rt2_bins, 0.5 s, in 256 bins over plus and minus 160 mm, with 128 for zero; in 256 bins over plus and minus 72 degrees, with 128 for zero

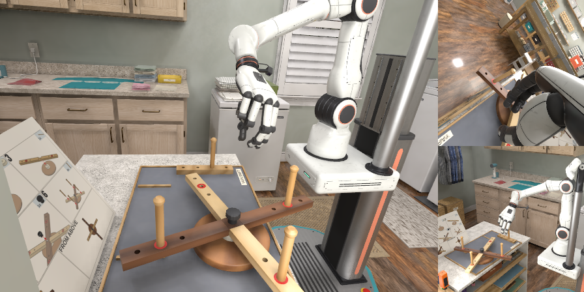R 459 219 191, 25 12 -96, -32 95 4, 38, tips 21 37 177, 34 96 178, 9 96 178, -14 57 93, -30 55 85. Camera 672 878 448, -17 -91 -39, -98 16 6

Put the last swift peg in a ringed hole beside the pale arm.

0 169 52 112 127 125 117 184 128 128 128 128 128 128 128 128 128 128 128 128 128 128 128
